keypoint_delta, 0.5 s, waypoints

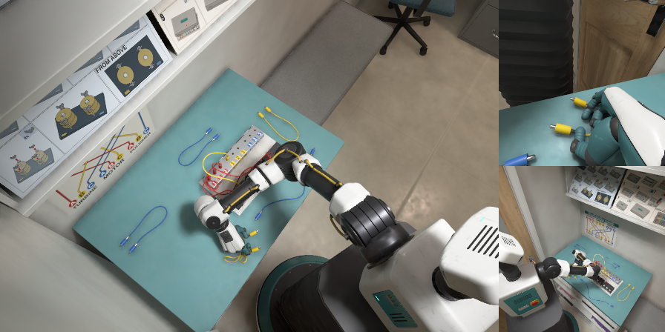R 60 1274 277, 51 85 15, 28 0 -96, 5, tips 19 33 105, 18 63 108, 6 43 74, -10 40 67, -22 39 60. Base. Camera 1272, 5 91 41, 100 -5 0

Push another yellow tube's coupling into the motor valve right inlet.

R500504502498500507502500493t497493503i500500500m500500500r500500500l500500500 B500500500
